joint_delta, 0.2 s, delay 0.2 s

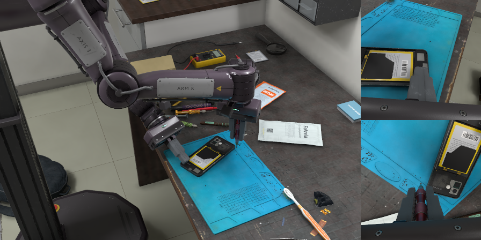R joints 20 13 6 65 -73 -78 14, 506 -287 78, 0 1 -100, -74 67 0, 15. L joints 29 -5 -103 51 12 -4 -136, 352 -267 24, 33 -79 -51, -92 -38 0, 0. Torso joints 864. Camera 67 -1123 863, 24 75 -61, 94 -34 -4

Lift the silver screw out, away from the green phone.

R486506553505535487566486 L499498499493494498501500
